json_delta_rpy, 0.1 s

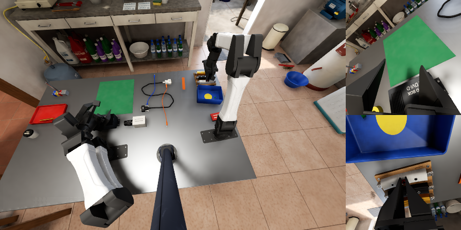R 421 -339 891, 5 1 -100, 14 99 2, 9. L 279 291 960, 86 -5 -50, -40 -67 -62, 75. Camera -97 -11 1476, 46 -8 -89, -18 -98 0

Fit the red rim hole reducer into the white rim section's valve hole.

{"right": {"rotation": {"roll": 0.0, "pitch": 0.3, "yaw": 0.0}, "grip": 0.00}}
